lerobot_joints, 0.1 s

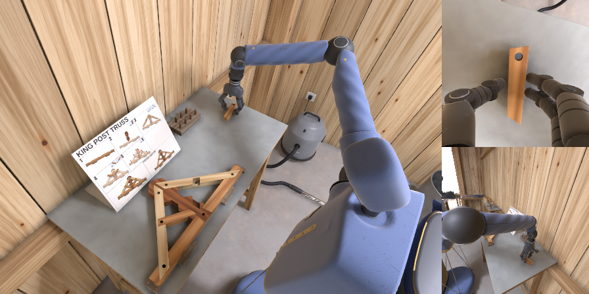R joints 123 49 -134 91 -71 20 -69, 809 -486 38, 0 0 -100, -95 -30 0, 35, tips 0 -30 177, 15 28 178, -15 29 178. Torso joints 646. Base. Camera 192 523 1024, 36 -56 -74, -78 -62 10
{"j1.pos": 123.1, "j2.pos": 48.5, "j3.pos": -134.0, "j4.pos": 91.4, "j5.pos": -71.2, "j6.pos": 20.4, "j7.pos": -69.2, "grip.pos": 23, "thumb_x.pos": 0.0, "thumb_y.pos": -29.5, "thumb_z.pos": 176.5, "index_x.pos": 15.2, "index_y.pos": 28.1, "index_z.pos": 178.2, "middle_x.pos": -15.2, "middle_y.pos": 28.6, "middle_z.pos": 178.1, "t1.pos": 646.1, "forward.pos": 0.0, "left.pos": 0.0, "turn_left.pos": 0.0}

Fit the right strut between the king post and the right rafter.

{"j1.pos": 122.8, "j2.pos": 48.6, "j3.pos": -133.9, "j4.pos": 91.6, "j5.pos": -70.9, "j6.pos": 20.1, "j7.pos": -69.1, "grip.pos": 18, "thumb_x.pos": 0.0, "thumb_y.pos": -24.6, "thumb_z.pos": 176.5, "index_x.pos": 15.2, "index_y.pos": 23.2, "index_z.pos": 178.2, "middle_x.pos": -15.2, "middle_y.pos": 23.7, "middle_z.pos": 178.1, "t1.pos": 646.1, "forward.pos": 0.0, "left.pos": 0.0, "turn_left.pos": 0.0}
